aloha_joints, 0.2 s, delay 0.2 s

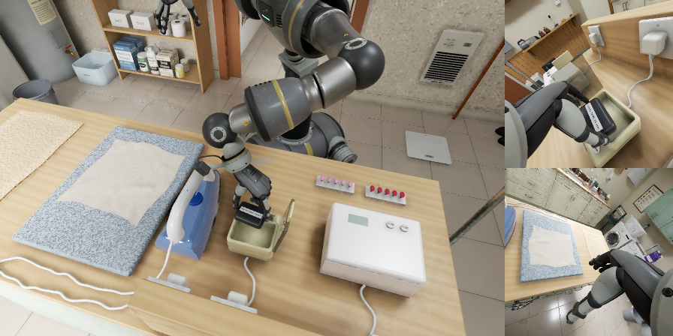R joints 137 17 -84 110 -95 96 -87, 510 58 345, 0 0 -100, 100 0 0, 81, tips 13 -10 103, 18 89 104, 3 90 105, -11 90 102, -24 88 86. L joints -45 114 44 90 72 -95 150, 553 538 111, 17 11 -98, 57 -82 1, 45, tips 14 0 105, 12 -77 106, 5 -38 52, -9 -36 47, -18 -35 43. Torso joints 209. Camera 725 859 670, -32 -58 -75, -88 48 0
[-0.777, 1.984, 0.764, 1.576, 1.257, -1.660, 2.616, 0.55, 0.014, 0.000, 0.105, 0.012, -0.077, 0.106, 0.005, -0.038, 0.052, -0.009, -0.036, 0.047, -0.018, -0.035, 0.043, 2.391, 0.290, -1.471, 1.922, -1.657, 1.671, -1.520, 1.00, 0.013, -0.010, 0.103, 0.018, 0.089, 0.104, 0.003, 0.090, 0.105, -0.011, 0.090, 0.102, -0.024, 0.088, 0.086, 0.209]

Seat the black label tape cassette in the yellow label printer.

[-0.877, 2.063, 0.767, 1.377, 1.352, -1.633, 2.675, 0.36, 0.014, -0.019, 0.105, 0.013, -0.059, 0.106, 0.005, -0.038, 0.052, -0.009, -0.036, 0.046, -0.018, -0.035, 0.043, 2.390, 0.291, -1.471, 1.922, -1.657, 1.671, -1.520, 1.00, 0.013, -0.010, 0.103, 0.018, 0.089, 0.104, 0.003, 0.090, 0.105, -0.011, 0.090, 0.102, -0.024, 0.088, 0.086, 0.209]
